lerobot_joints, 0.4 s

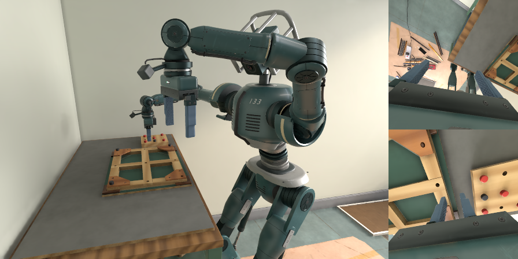R joints 65 93 -70 97 -89 85 19, 354 -539 89, 0 0 -100, -26 -97 0, 32. L joints 137 29 -124 68 -51 99 -150, 511 234 366, 0 0 -100, 0 -100 0, 110. Torso joints 382. Base. Camera 752 777 529, -44 -85 -28, -88 47 -1
{"right_j1.pos": 64.9, "right_j2.pos": 93.3, "right_j3.pos": -69.7, "right_j4.pos": 96.8, "right_j5.pos": -89.0, "right_j6.pos": 84.9, "right_j7.pos": 18.8, "right_grip.pos": 29, "left_j1.pos": 137.3, "left_j2.pos": 29.2, "left_j3.pos": -124.4, "left_j4.pos": 68.0, "left_j5.pos": -50.5, "left_j6.pos": 99.1, "left_j7.pos": -150.5, "left_grip.pos": 100, "t1.pos": 381.7, "forward.pos": 0.0, "left.pos": 0.0, "turn_left.pos": 0.0}

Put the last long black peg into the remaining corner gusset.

{"right_j1.pos": 66.3, "right_j2.pos": 101.1, "right_j3.pos": -75.7, "right_j4.pos": 91.3, "right_j5.pos": -85.6, "right_j6.pos": 80.8, "right_j7.pos": 5.5, "right_grip.pos": 29, "left_j1.pos": 137.3, "left_j2.pos": 29.1, "left_j3.pos": -124.3, "left_j4.pos": 67.8, "left_j5.pos": -50.5, "left_j6.pos": 99.3, "left_j7.pos": -150.6, "left_grip.pos": 100, "t1.pos": 380.5, "forward.pos": 0.0, "left.pos": -0.1, "turn_left.pos": 0.0}
